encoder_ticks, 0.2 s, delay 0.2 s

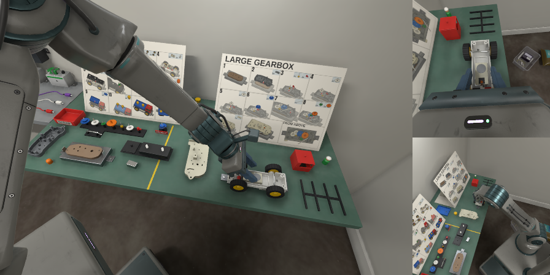R joints -41 45 -40 116 -53 16 -60, 593 -50 70, 39 -56 -73, -83 -56 0, 43. Torso joints 500. Camera 266 -129 550, 51 42 -75, 67 -74 5
1582,2561,1597,3366,1445,2235,1368,43,500

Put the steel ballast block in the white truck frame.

1398,2455,1506,3509,1312,2122,1367,52,500
